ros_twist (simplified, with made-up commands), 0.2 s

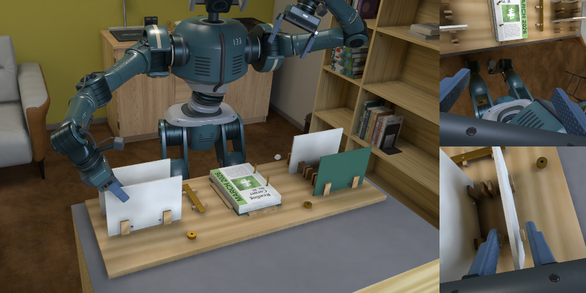R 553 -403 977, -6 53 -84, 99 12 0, 36. L 293 166 1268, 11 -41 -90, -21 -90 38, 110. Base. Camera 1456 -485 1609, -82 31 -48, 32 94 6

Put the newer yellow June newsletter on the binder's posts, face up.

right_twist: {linear: {x: 0.000, y: 0.000, z: 0.000}, angular: {x: 0.00, y: 0.00, z: 0.00}}
right_gripper: {position: 0.001}
left_twist: {linear: {x: 0.000, y: 0.000, z: 0.000}, angular: {x: 0.00, y: 0.00, z: 0.00}}
left_gripper: {position: 0.110}
cmd_vel: {linear: {x: 0.000, y: 0.000}, angular: {z: 0.00}}
